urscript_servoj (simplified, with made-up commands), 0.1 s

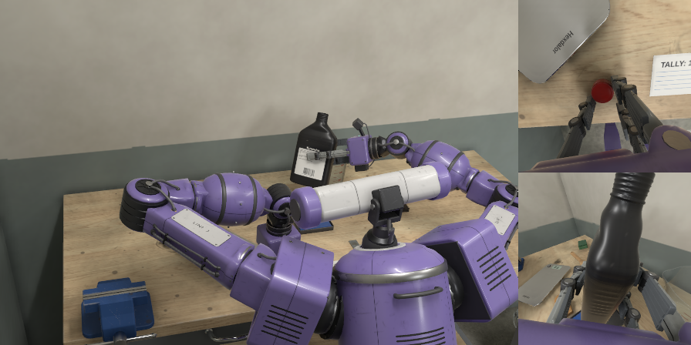R joints 85 76 -43 94 -58 34 -18, 746 -107 1099, 51 80 -32, 73 -60 -33, 55. L joints 121 76 -86 137 -85 78 95, 418 111 928, 0 0 -100, 14 -99 0, 37. Torso joints 376. Camera -751 514 1991, 82 -24 -51, -26 -96 4
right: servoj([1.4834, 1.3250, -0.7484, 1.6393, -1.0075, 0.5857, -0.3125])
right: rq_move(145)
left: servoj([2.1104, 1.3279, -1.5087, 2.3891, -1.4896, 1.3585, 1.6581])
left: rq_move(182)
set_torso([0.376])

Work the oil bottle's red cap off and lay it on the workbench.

right: servoj([1.4794, 1.3276, -0.7432, 1.6431, -1.0019, 0.5844, -0.3150])
right: rq_move(157)
left: servoj([2.1060, 1.3259, -1.5105, 2.3897, -1.4953, 1.3566, 1.6601])
left: rq_move(132)
